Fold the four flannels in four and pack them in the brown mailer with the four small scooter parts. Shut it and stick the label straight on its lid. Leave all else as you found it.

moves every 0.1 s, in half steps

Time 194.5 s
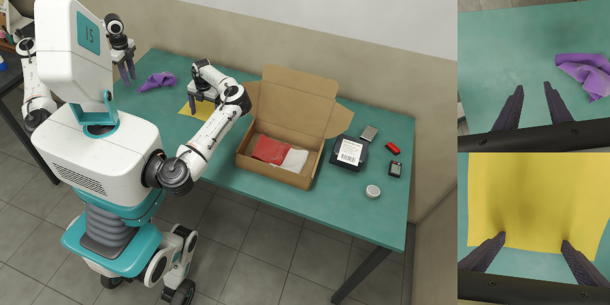C550 R473752510500600501591500457110e506668444 L392721534500600500533500594040e326663499

R476504461498498500500
R475504459
R475504459
R473504457
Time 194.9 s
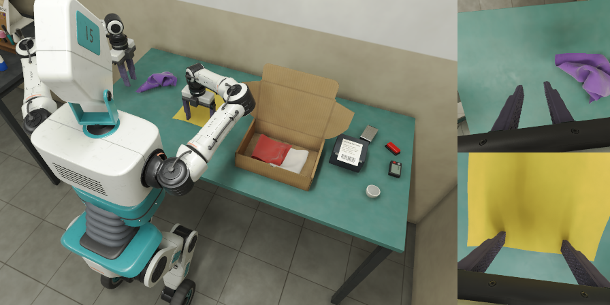C550 R468752502500600501591500458110e508665441 L392721534500600500534500594040e326663499

R472504454498498501500
R470504452
R469504449
R467504447
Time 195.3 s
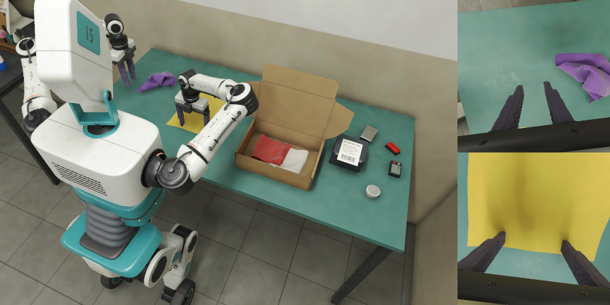C550 R462752492500600500591500459110e511663439 L392721534500600500533500594040e326663499

R467504447500498500500e502482492
R466504445
R464504442
R463504442498498501500
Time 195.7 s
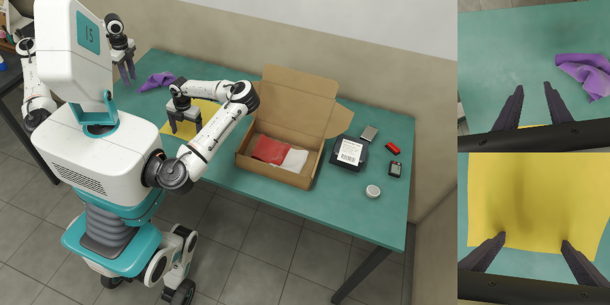C550 R455752481500600501592500460110e511659437 L392721534500600500533500594040e326663499

R461504439
R463504440
R476504461
hold
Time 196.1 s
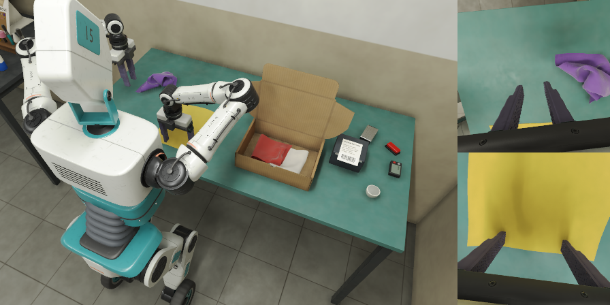C550 R448752470500600501592500461110e510657437 L392721534500600500533500594040e326663499

hold
hold
R499490498 L505500497
R500478498500502500500e498482493 L508500494
